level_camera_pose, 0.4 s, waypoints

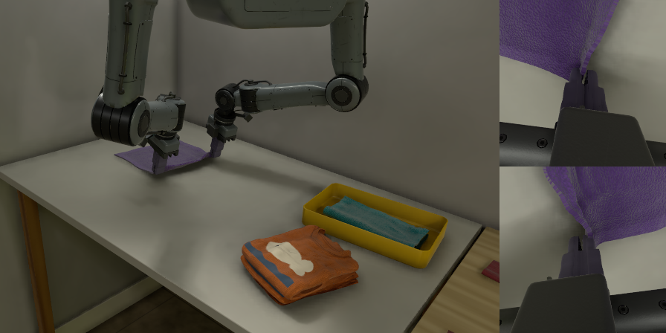R -77 578 1413, -19 96 20, -66 -27 70, 3. L -236 578 1264, -19 96 20, 66 28 -70, 4. Base. Camera 612, 2 40 92, 100 -6 0
R481644603481596520434473570003 L441645566481596520566528430004 B500500500

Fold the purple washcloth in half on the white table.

R489644591482596521436473572000 L449645555482596521565528429007
